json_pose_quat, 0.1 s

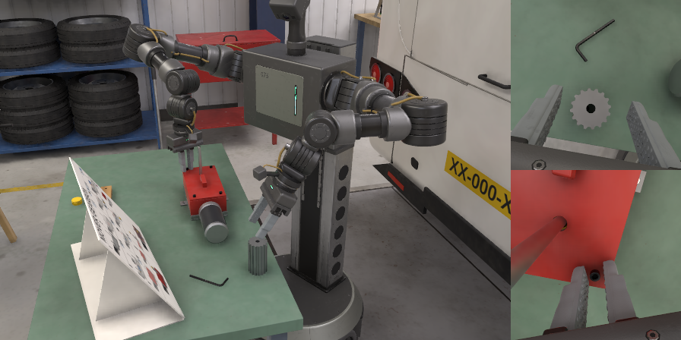R 432 -135 927, 0 0 -100, 100 -8 0, 17. L 563 339 976, 46 -26 -85, -50 -87 0, 65. Base. Camera 1262 1070 1633, -62 -65 -45, -72 69 -1
{"right": {"position": [0.432, -0.135, 0.927], "rotation": [0.000, -0.733, -0.680, -0.001], "gripper": 0.017}, "left": {"position": [0.563, 0.339, 0.976], "rotation": [0.072, 0.929, -0.249, 0.265], "gripper": 0.065}, "base": [0.000, 0.000, 0.000]}

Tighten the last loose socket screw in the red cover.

{"right": {"position": [0.432, -0.136, 0.928], "rotation": [0.001, -0.543, -0.840, -0.001], "gripper": 0.024}, "left": {"position": [0.563, 0.339, 0.977]}}
